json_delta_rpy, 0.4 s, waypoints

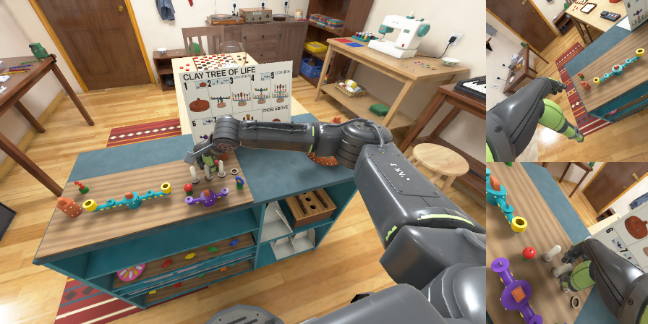R 555 -42 60, 1 -1 -100, 89 46 0, 26, tips 15 26 125, 24 67 126, 6 67 126, -10 40 66, -22 39 60. L 377 399 265, 1 0 -100, -100 0 -1, 96, tips 15 12 123, 21 -106 124, 4 -106 125, -13 -107 122, -28 -104 102. Base. Camera 99 -23 535, 67 -21 -71, -30 -95 0

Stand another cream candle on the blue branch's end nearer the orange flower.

{"right": {"position": {"x": -0.4, "y": 0.2, "z": -9.1}, "rotation": {"roll": 0.1, "pitch": 0.0, "yaw": 0.0}, "grip": 0.24, "thumb": {"thumb_x": -0.1, "thumb_y": 3.1, "thumb_z": 0.0}, "index": {"index_x": 0.0, "index_y": -3.0, "index_z": 0.0}, "middle": {"middle_x": 0.0, "middle_y": -3.0, "middle_z": 0.0}, "ring": {"ring_x": 0.0, "ring_y": 0.1, "ring_z": -0.7}, "little": {"little_x": 0.1, "little_y": 0.4, "little_z": -0.1}}, "left": {"position": {"x": -0.3, "y": 0.1, "z": -0.3}, "rotation": {"roll": 0.1, "pitch": 0.0, "yaw": 0.0}}, "base": {"forward": 0.0, "left": 0.2, "turn_left": 0.0}}
